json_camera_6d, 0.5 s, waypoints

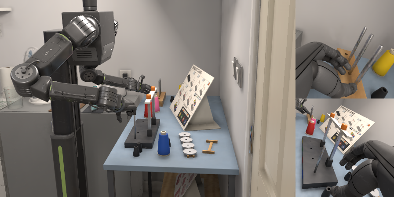R -91 73 1362, -2 74 67, 66 -50 56, 40, tips 13 13 105, 20 65 106, 5 66 105, -8 34 55, -18 33 50. L 47 -48 2210, 89 41 22, 12 25 -96, 24, tips 13 -21 105, 20 -58 105, 5 -57 105, -8 -34 56, -18 -33 50. Base. Camera 1449, -3 -97 -25
{"right": {"position": [-0.091, 0.073, 1.362], "rotation": [-0.753, -0.452, 0.478, 0.658, -0.500, 0.563], "gripper": 0.040, "thumb": [0.013, 0.013, 0.105], "index": [0.020, 0.065, 0.106], "middle": [0.005, 0.066, 0.105], "ring": [-0.008, 0.034, 0.055], "little": [-0.018, 0.033, 0.050]}, "left": {"position": [0.047, -0.048, 2.210], "rotation": [0.443, -0.880, -0.170, 0.122, 0.247, -0.961], "gripper": 0.024, "thumb": [0.013, -0.021, 0.105], "index": [0.020, -0.058, 0.105], "middle": [0.005, -0.057, 0.105], "ring": [-0.008, -0.034, 0.056], "little": [-0.018, -0.033, 0.050]}, "base": [0.000, 0.000, 0.000]}

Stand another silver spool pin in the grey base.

{"right": {"position": [-0.091, 0.073, 1.362], "rotation": [-0.753, -0.452, 0.478, 0.657, -0.500, 0.564], "gripper": 0.040, "thumb": [0.013, 0.013, 0.105], "index": [0.020, 0.065, 0.106], "middle": [0.005, 0.066, 0.105], "ring": [-0.008, 0.034, 0.054], "little": [-0.018, 0.032, 0.050]}, "left": {"position": [0.072, -0.039, 2.215], "rotation": [0.447, -0.879, -0.168, 0.125, 0.247, -0.961], "gripper": 0.008, "thumb": [0.013, -0.029, 0.105], "index": [0.020, -0.048, 0.105], "middle": [0.005, -0.049, 0.105], "ring": [-0.008, -0.034, 0.056], "little": [-0.018, -0.033, 0.050]}, "base": [0.000, 0.000, 0.000]}
